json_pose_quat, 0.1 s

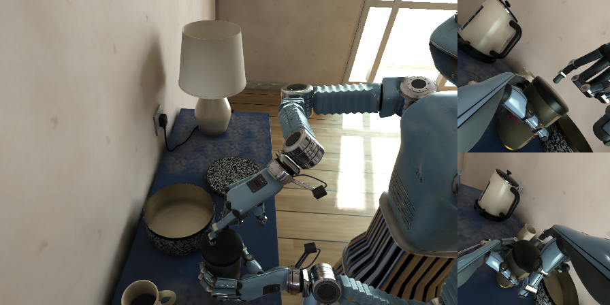R 538 147 169, 0 0 -100, 87 49 0, 71, tips 16 25 127, 16 155 127, 7 69 81, -9 63 71, -21 60 62. L 569 170 84, 61 -78 -10, -79 -61 -1, 97, tips 16 -33 129, 25 -146 128, 7 -146 127, -11 -146 122, -28 -143 107. Camera 543 591 776, 4 -77 -64, -100 -7 2
{"right": {"position": [0.538, 0.147, 0.169], "rotation": [0.000, -0.506, -0.863, -0.001], "gripper": 0.071, "thumb": [0.016, 0.025, 0.127], "index": [0.016, 0.155, 0.127], "middle": [0.007, 0.069, 0.081], "ring": [-0.009, 0.063, 0.071], "little": [-0.021, 0.060, 0.062]}, "left": {"position": [0.569, 0.170, 0.084], "rotation": [0.292, 0.666, -0.328, 0.603], "gripper": 0.097, "thumb": [0.016, -0.033, 0.129], "index": [0.025, -0.146, 0.128], "middle": [0.007, -0.146, 0.127], "ring": [-0.011, -0.146, 0.122], "little": [-0.028, -0.143, 0.107]}}

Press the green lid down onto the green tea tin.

{"right": {"position": [0.520, 0.137, 0.159], "rotation": [0.001, -0.506, -0.863, 0.001], "thumb": [0.016, 0.022, 0.125], "middle": [0.007, 0.069, 0.080], "little": [-0.020, 0.060, 0.062]}, "left": {"rotation": [0.292, 0.667, -0.327, 0.602], "gripper": 0.082, "thumb": [0.016, -0.037, 0.130], "index": [0.025, -0.141, 0.129], "middle": [0.006, -0.143, 0.127], "ring": [-0.011, -0.144, 0.123]}}
